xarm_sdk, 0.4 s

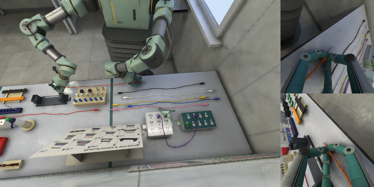R 464 -471 14, 27 -65 -71, -27 65 -71, 4, tips 0 -7 140, 12 3 143, -11 2 142. L 347 105 14, -14 69 -71, -14 69 71, 3, tips 0 6 140, 12 -2 143, -10 -3 142. Base. Camera 824 165 777, -45 -6 -89, -11 99 0
right.set_servo_cartesian([464.5, -471.2, 14.1, -135.2, -0.2, -157.5])
right.set_gripper_position(22)
right.move_thumb(0.0, -6.7, 140.3)
right.move_index(11.7, 2.5, 142.6)
right.move_middle(-10.6, 2.3, 142.5)
left.set_servo_cartesian([347.3, 104.8, 14.4, 135.0, 0.1, -168.5])
left.set_gripper_position(20)
left.move_thumb(0.0, 6.4, 140.5)
left.move_index(11.7, -2.5, 142.7)
left.move_middle(-10.4, -2.7, 142.4)
base.move(0.0, 0.0, 0.0)

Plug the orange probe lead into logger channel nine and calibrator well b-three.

right.set_servo_cartesian([455.2, -462.3, 36.6, -135.3, -0.2, -157.5])
right.set_gripper_position(19)
right.move_thumb(0.0, 2.3, 136.3)
right.move_index(-11.4, -6.1, 127.6)
right.move_middle(11.6, -6.1, 127.8)
left.set_servo_cartesian([351.3, 100.3, 38.7, 135.0, 0.1, -168.5])
left.set_gripper_position(7)
left.move_thumb(0.0, -1.2, 135.6)
left.move_index(-11.3, 4.5, 127.7)
left.move_middle(10.8, 5.7, 128.0)
